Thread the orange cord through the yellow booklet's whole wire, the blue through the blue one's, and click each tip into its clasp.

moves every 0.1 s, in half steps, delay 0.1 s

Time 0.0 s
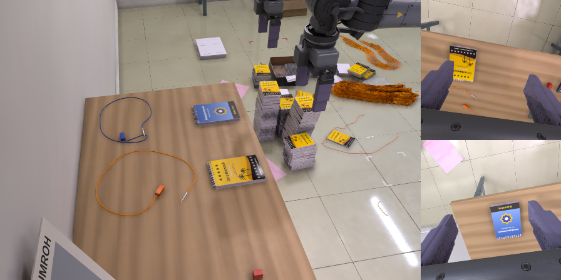C542 R540647534500600500518500402094e627589559 L552632435500600500518500402094e641586442

hold
B502502504
B508509514
B517517527
B525526541
B531533552
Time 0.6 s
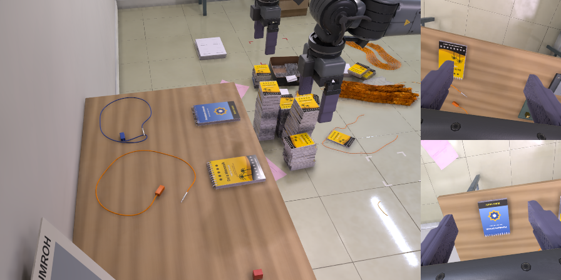C542 R531647511500600500527500404094e618589547 L553632413500600500527500404094e641586432

B535539561
B538544568
B540546572
B541547573
B540546571
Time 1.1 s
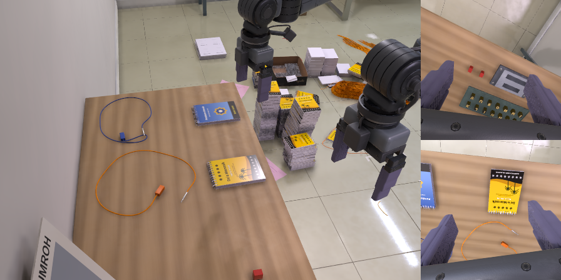C542 R521647450500600500550500413094e595589502 L565632360500600500549500413094e648586397

B538543566
B534538559
B529532550
B522524539
B515516527
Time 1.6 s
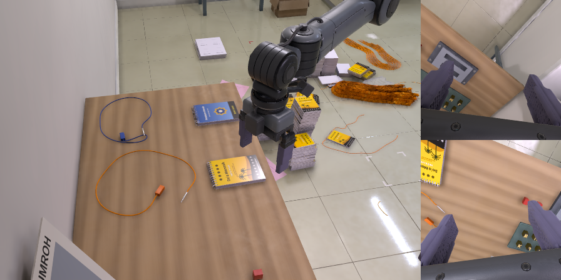C542 R525647395500600500567500426094e586589462 L587631316500600500567500425094e659586371

B507508513
hold
hold
hold
hold
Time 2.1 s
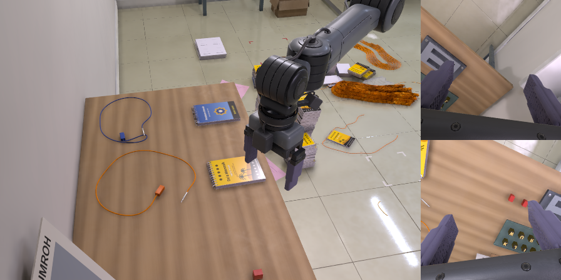C542 R526647390500600500568500427094e586589458 L590632313500600500568500427094e661586368

hold
hold
R494496504500510500460 L493498510494508504460
R489494511500520500460 L485494521490518507460
R483492517500528500460 L480494529486524509460
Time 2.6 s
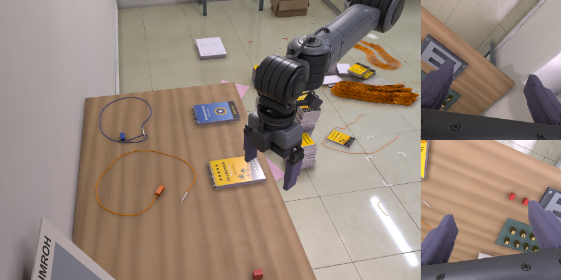C542 R525647391500600500563500422094e585589459 L588631315497600496563499423094e663587370

R479490519500534500500 L476490531485528511500
R477490519500536500500 L474490536483530513500
R477490519500536500460 L472490538483530513460
R479488519500536500460 L474490538483528511460
R479488519500536500460 L472488536483530513465
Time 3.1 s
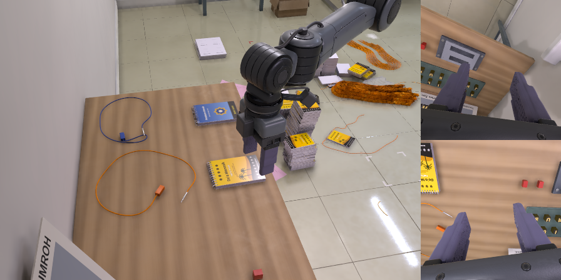C542 R519644397500600500533500406044e584589460 L581628325483597483541491409041e670591374

R479490519500536500472 L472490536483530513500
R479490519500536500500 L472490538483530513500
R479490517500536500500 L472488538483530513500
R479490517502536500500 L472488538483530511500
R477490519502536500500 L472488538483530511500
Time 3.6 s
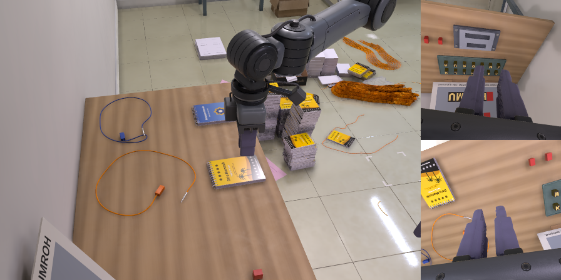C542 R513641402500600500499500400016e581588461 L573625335466590474515478404021e678592371

R477488519500536500500 L472488538483530513500
R479490519500536500500 L474488540483530513500
R479490519500536500500 L472488540483530513500
R479490519500536500500 L470486540483530513500
R479488519500536502500 L472486540483530513500
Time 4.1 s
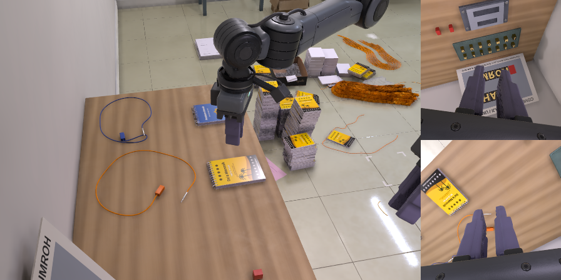C542 R507638407500600500464500407016e577588461 L566621346448580472491462408021e684589362

R479488519500536500500 L474488542483530511500
R479490519500536500500 L472488542483530511500
R477490519500536500500 L470486542483530513500
R479490519500536500500 L472486542483530513500
R479490519500536500500 L474486542483530513500
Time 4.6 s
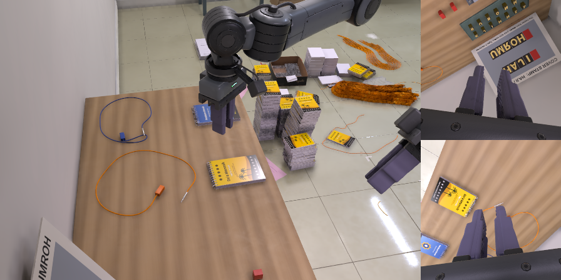C542 R501635413500600499434500424016e573586463 L558618358431569476472445422021e684585352

R477488519502536500500 L474488542483530513500
R479488519502536500500 L473488544483530511500
R479490519500536500500 L472488542483530511500
R479490519500536500500 L474486542483530513500
R477490519500536500500 L477486543483530513500
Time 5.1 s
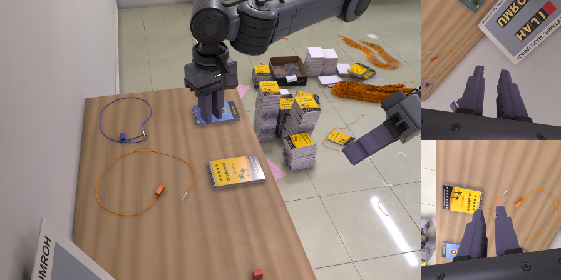C542 R495632418500600500412500452016e568584464 L551614370419557487459429443021e681582347

R477490519500536500500 L475488546483530511500
R479490519500536500500 L475488544483530511500
R479488519500536500500 L477488543483530513500
R479488519500536500500 L477486543483530513500
R479490519500536500500 L477488545483530511500
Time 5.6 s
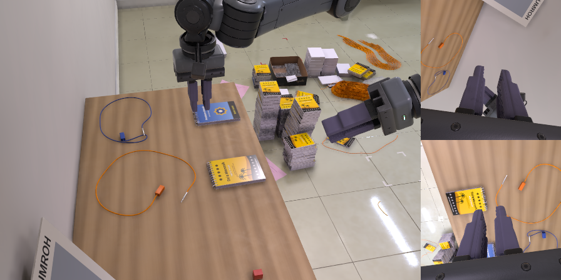C542 R489629423500600500401500485016e563582464 L544611382411546503456416468021e676579344

R479490519500536500500 L475486546483530511500
R479488519500536500500 L477488545483530511500
R479490519500536500500 L477488545485530513500
R479490517502534500500 L479488543485530513500
R479490517502532500500 L480490541485528511500
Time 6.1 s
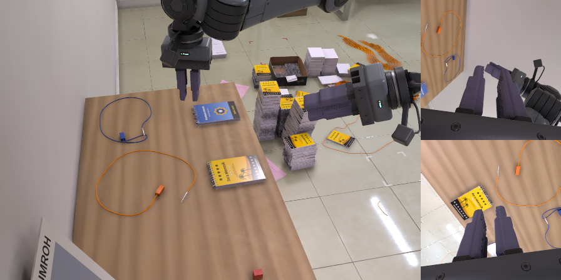C542 R483626429500600500402500519016e558579465 L538608395410538522461408495021e668576343

R483492515500530500500 L482490535485524509500
R487494513500524500500 L486492531488520507500
R489494511500518500500 L489494525490516507500
R490494509500514500500 L491496517492512506500
R496498504500508500500 L497500510496508502500
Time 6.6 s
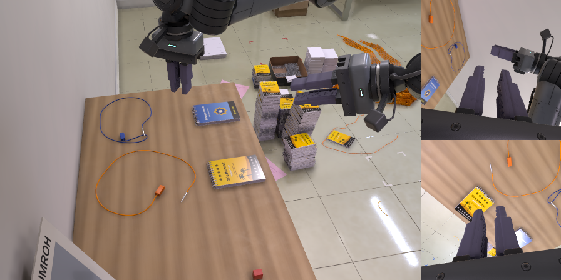C542 R480624432500600500408500540016e555576465 L534606402412534534468406512021e662574342

hold
hold
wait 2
R500504500 L500502500
R500512500e500512500 L500510500e500510500
R500520500e500522502 L500520500e500522500
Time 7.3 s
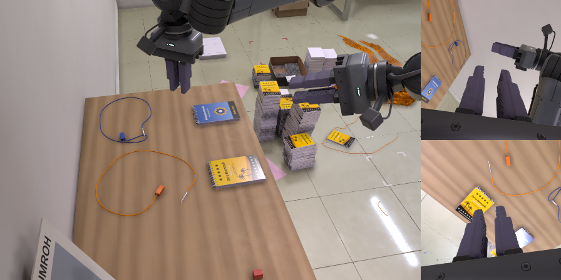C542 R479625432500600500409500541016e555577465 L534607403413534535468406513021e661574342

R500526500e498530502 L500528500e500530498
R500532500e498536502 L500532500e500534498
R500542500e500540500 L500540500e500540500
R500548502e504542496 L500548500e500544502
R500550500e504542494 L500552500e500544504
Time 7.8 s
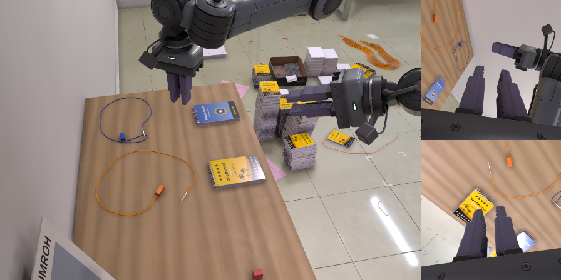C542 R479635432500600500409500541016e555587465 L534616403413534535468406513021e661584342

R500548500e502542496 L500548500e500542502
R500542500e500542500 L500542500e500542500
R500542500e500542500 L500542500e500542500
R500542500e500542500 L500542500e500542500
R500540500e500542502 L500540500e500542500
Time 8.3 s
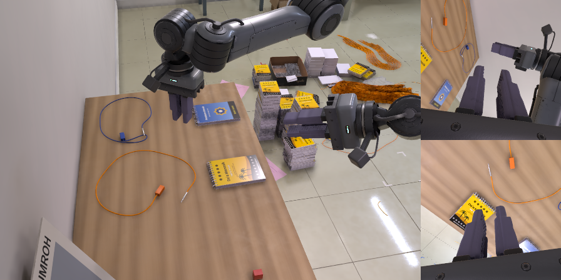C542 R480649432500600500409500541016e555599464 L534630403413534535468406513021e661596342

R500540500e500542502 L500538500e500540500
R500542500e500540500 L500542500e500540500
R500540500e500540500 L500542500e500540500
R500538500e500540502 L500538500e500540500
R500540500e500540500 L500540500e500540500
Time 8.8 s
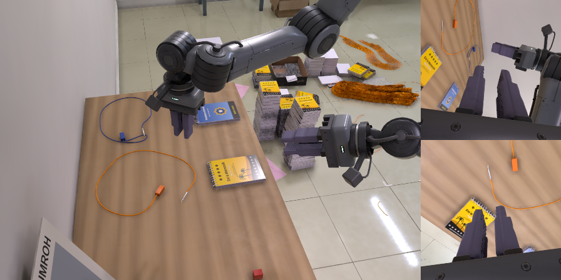C542 R480659432500600500409500541016e555610464 L534640403413534535468406513021e661607342

R500540500e500540500 L500542500e500540500
R500538500e500540500 L500540500e500540500
R500538500e500540502 L500536500e500540500
R500540500e500540500 L500540500e500540500
R500540500e500540500 L500540500e500540500
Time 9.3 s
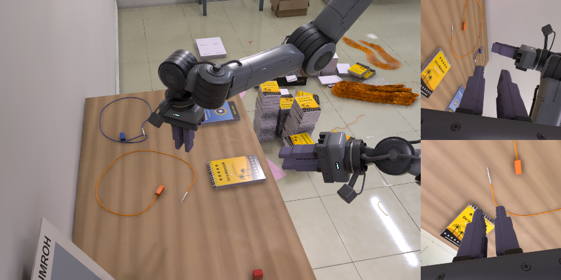C542 R480670432500600500409500541016e555622464 L534651403413534535468406513021e661619342

R500540500e500540500 L500540500e500540500
R500538500e498540500 L500538500e500540498
R500542500e500540500 L500542500e500540500
R500542500e502540498 L500542500e500540500
R500538500e500538502 L500536500e500538500
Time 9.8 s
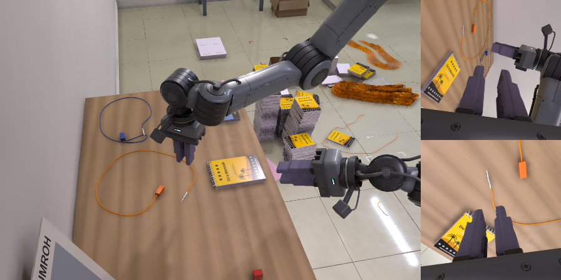C542 R480682432500600500409500541016e555633464 L534664403413534535468406513021e661630343

R500538500e500540500 L500536500e500540500
R500540500e500540500 L500540500e500540500
R500538500e500540500 L500540500e500540500
R500538500e498538502 L500538500e500538500
R500540500e500540500 L500540500e500540500
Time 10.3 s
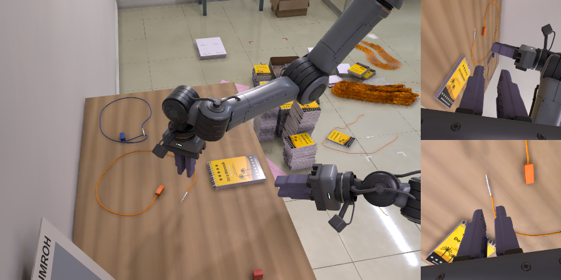C542 R480693432500600500409500541016e555644464 L534674403413534535468406513021e661641342

R500538500e500540502 L500538500e500540500
R500532500e498538504 L500532500e500538498
R498524500e494534506 L500524500e500534496
R498516500e496524504 L500516498e500522496
R500508500 L500508500
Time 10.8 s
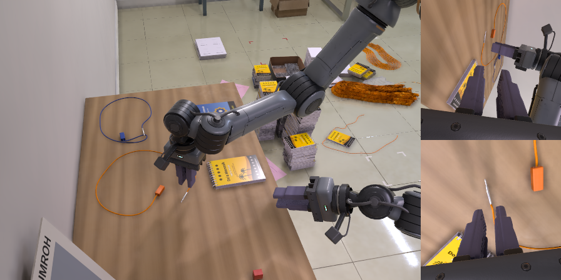C542 R479700432500600500409500541016e555653465 L534682403413534535468406513021e661650342

hold
hold
L500502500
hold
hold
R502512502
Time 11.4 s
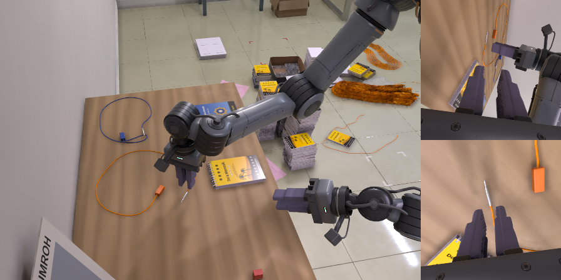C542 R479701432500600500409500541016e555653465 L534682403413534535468406513021e661650342

R502530504500496500500
R502540504500494500500
R502536502
R500522500
hold
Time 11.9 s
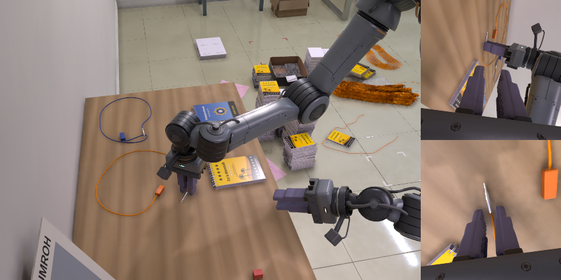C542 R480709433500600500408500538016e558654461 L534682403413534535468406513021e661650342

R498504500
R498504500500500500485
hold
hold
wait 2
R504504498
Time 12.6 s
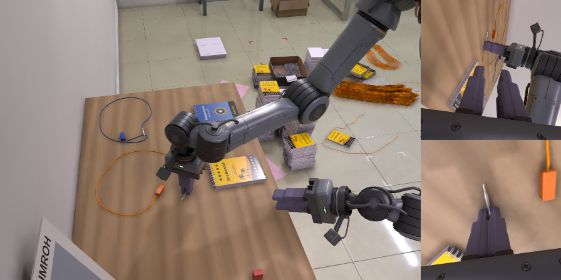C542 R479709433500600500408500538003e558654461 L533682403413534535468406513021e661650342

hold
R504504498500500500500
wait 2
R503486518500498500500
R502470538500494500500
R497474546500484500500
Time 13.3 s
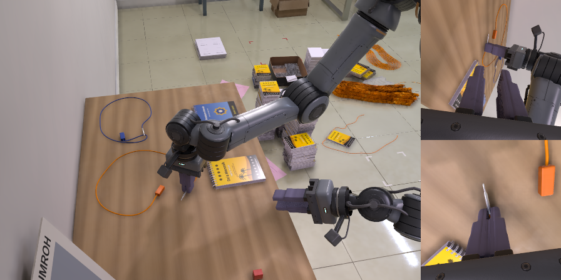C542 R480705438499600500406499535003e558655466 L534682403413534535468406513021e661650342

R496488540500472498500
R498496534500466500500
R500500534500464500500
R498500536500464500500
R496498536500464500500
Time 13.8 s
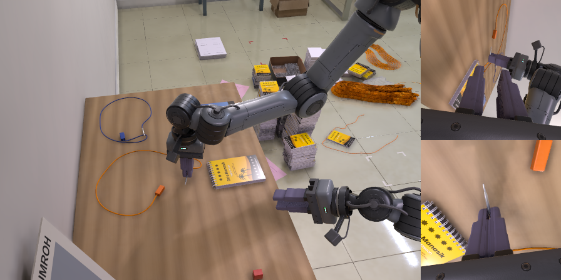C542 R479704448500600500400500503003e560658473 L534682403413534535468406513021e661650342

R496498536500464500500
R498500536500464500500
R498500534500464500500
R498500534500466500500
R498500536500466500500
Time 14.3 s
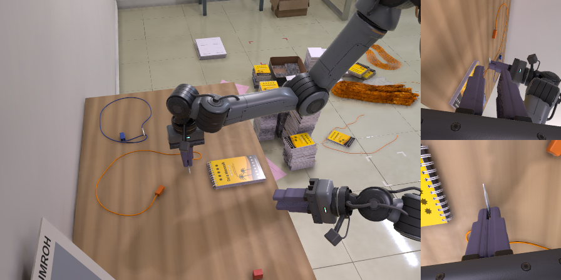C542 R478704458500600500405500469003e562660477 L534682403413534535468406513021e661650342

R498498536500464500500
R498498536500464500500
R498500536500464500500
R498500534500464500500
R498500534502464500500
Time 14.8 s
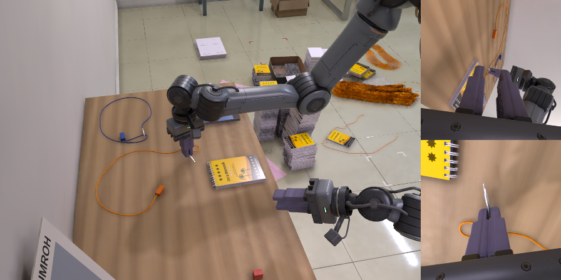C542 R478703468500600500422500438003e564661480 L534682403413534535468406513021e661650342

R502500536502464500500
R508500542500470500500
R529500554500490500500
R554502569500510500500
R569502576500518500500
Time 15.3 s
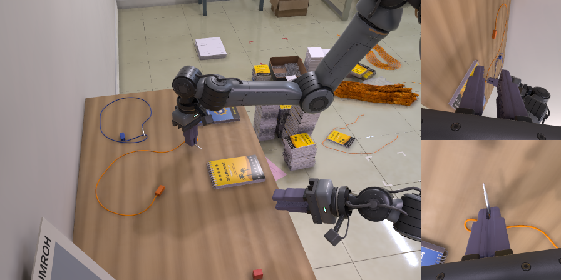C542 R486703483500600500429500430003e572664486 L534682403413534535468406513021e661650342

R571502574500522500500
R568502572500526500500
R558502563500528498500
R524504527500530498500
R485504487500534500500
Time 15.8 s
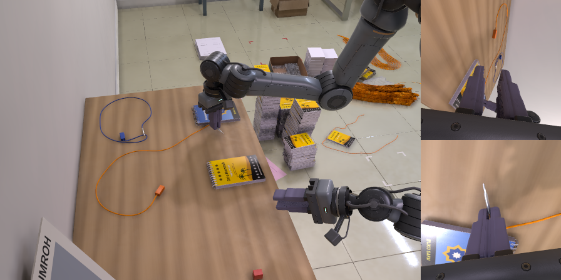C542 R499704497500600500413500451003e586668494 L534683403413534535468406513021e661650342

R462502462500536500500
R457502452500534500500
R467504444500530500500
R478504435500524500500
R490504430500514500500
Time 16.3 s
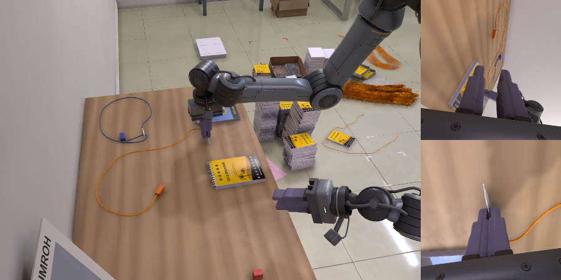C542 R490705482500600500403500477003e576665491 L534682403413534535468406513021e661650342

R498502432500508500500
R503502444500504500500
R502502458
R501500478498502500500
hold
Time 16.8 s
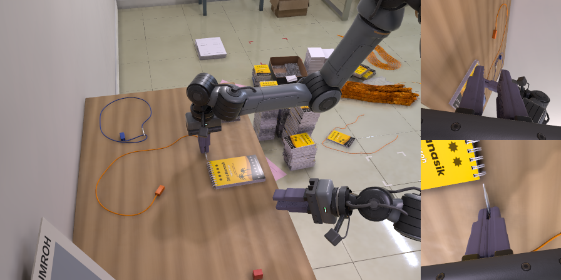C542 R491705470500600500402500480003e574665487 L534682403413534535468406513021e661650342

R500500500
hold
R500502500
R500508502
R502514502
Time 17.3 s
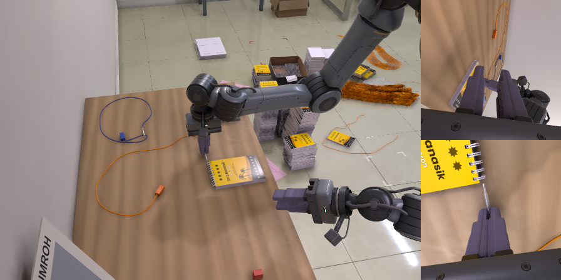C542 R490706470500600500402500480003e574665487 L534682403413534535468406513021e661650342

R502512496
R502508492
R503502484
R505500480
R505502478
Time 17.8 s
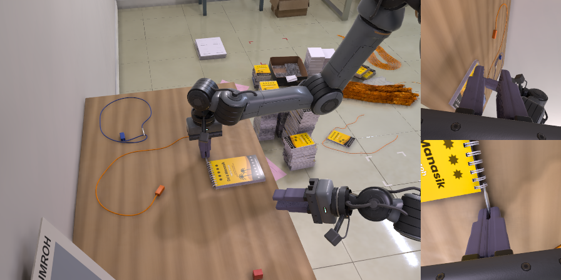C542 R491708467500600500402500480003e575666486 L534682403413534535468406513021e661650342

R505502478
R503500480
R503500486500500500517
hold
hold
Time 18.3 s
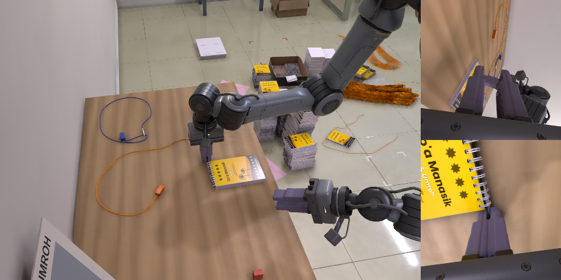C542 R492708463500600500402500480003e575666485 L534682403413534535468406513021e661650342

R500500500
hold
hold
hold
R498496506
R497492512
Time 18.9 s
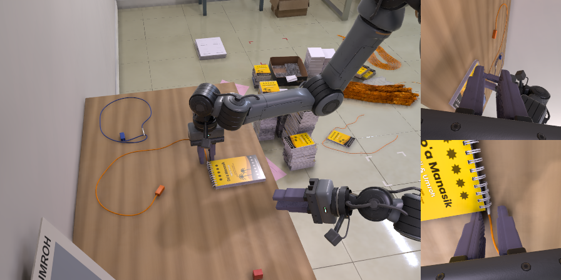C542 R492708463500600500402500480020e575666485 L534682403413534535468406513021e661650342

R494494526
R492498535
R495500524
hold
hold
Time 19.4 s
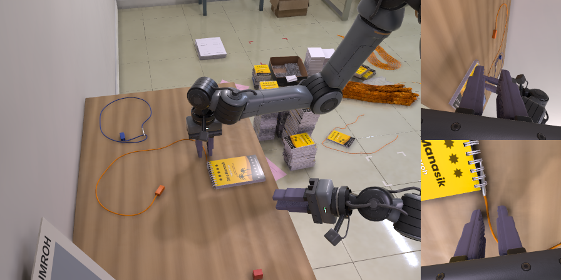C542 R491707469500600500402500480020e575665486 L534682403413534535468406513021e661650342

hold
R502506502500500500497
R502512502500500500480
R502510500
R502504498
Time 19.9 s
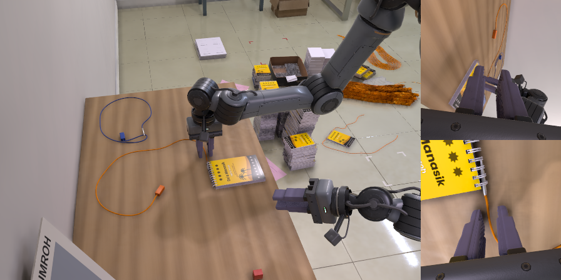C542 R491709469500600500402500480010e575666486 L534682403413534535468406513021e661650342

R502502500
R502502498
R501500490
R501498480
R502498472
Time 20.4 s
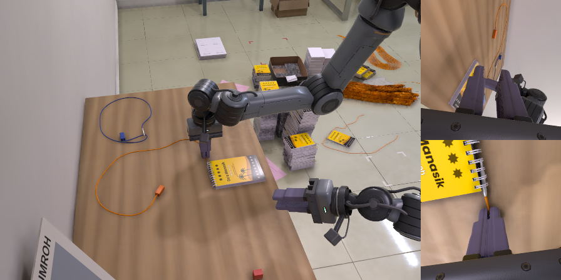C542 R491709468500600500402500480001e575666485 L534682403413534535468406513021e661650342

R504498470500500500516
R503498482
R502498494
hold
R500500500
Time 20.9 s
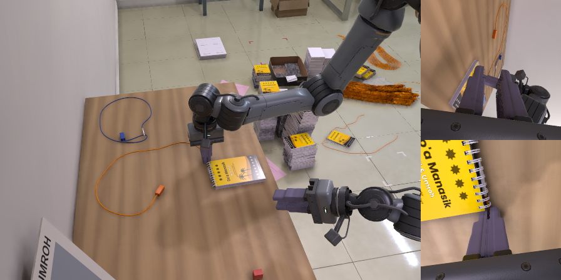C542 R492708463500600500402500480009e575666484 L534682403413534535468406513021e661650342

hold
hold
R500496504
R501492510
R499494518
R497498522
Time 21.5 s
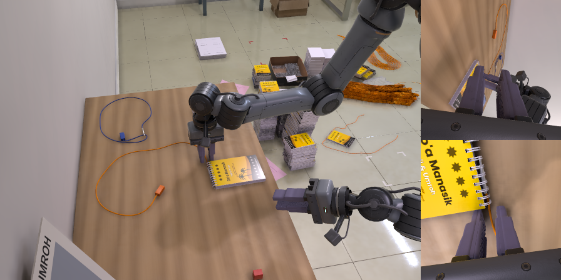C542 R492707464500600500402500480017e575666486 L534682403413534535468406513021e661650342

R499500516
hold
hold
hold
R498506500
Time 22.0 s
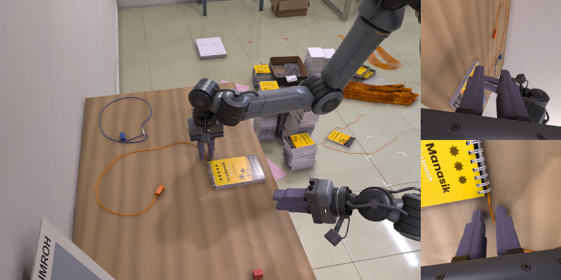C542 R492707467500600500402500480017e575666486 L534682403413534535468406513021e661650342

R496512498500500500482
R498510498
hold
hold
hold
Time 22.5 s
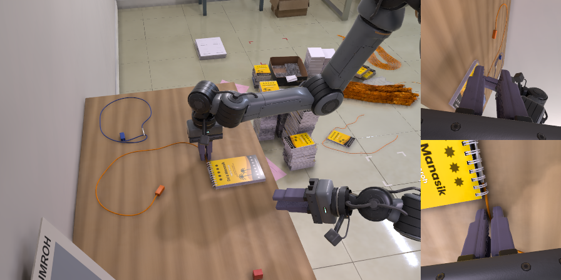C542 R491709467500600500402500480001e575666485 L534682403413534535468406513021e661650342

hold
hold
R502500494
R501498488
R503498480
R503498480500500500517
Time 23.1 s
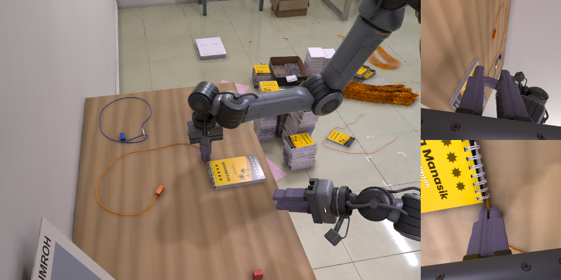C542 R492709464500600500402500480001e575666485 L534682403413534535468406513021e661650342

R501498488
hold
hold
R500500500
hold
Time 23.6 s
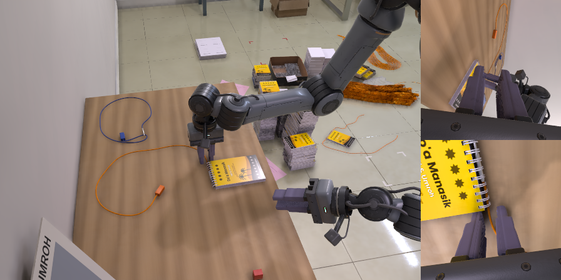C542 R492708463500600500402500480018e575666484 L534682403413534535468406513021e661650342

hold
R500496504
R499492510
R497492518
R495498522
R497500516
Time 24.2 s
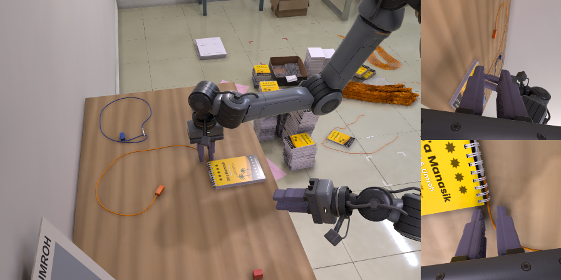C542 R491707466500600500402500480018e575665486 L534682403413534535468406513021e661650342

hold
hold
hold
R500508500
R500514500500500500482
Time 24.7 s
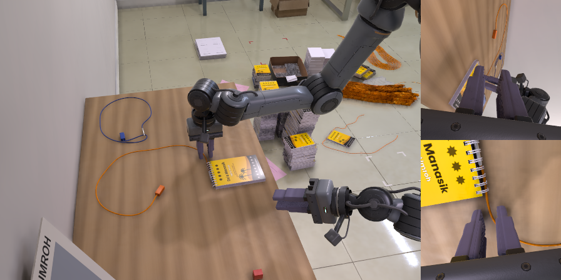C542 R491708467500600500402500480018e575665486 L534682403413534535468406513021e661650342

R500510500
hold
hold
hold
hold
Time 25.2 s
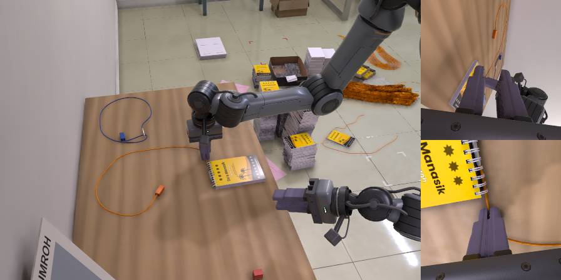C542 R491709467500600500402500480001e575666485 L534682403413534535468406513021e661650342

R502502498
R502500494
R503498486
R505498480
R503498480500500500516
R501498488
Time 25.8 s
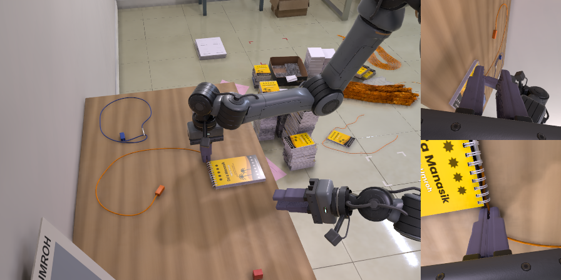C542 R492709463500600500402500480001e575666485 L534682403413534535468406513021e661650342

hold
R500500500
hold
hold
hold
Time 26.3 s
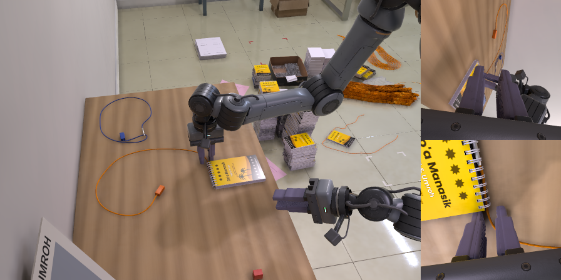C542 R492708463500600500402500480017e575666484 L534682403413534535468406513021e661650342

R500494504
R498492508
R497494518
R495498522
R497500516
hold
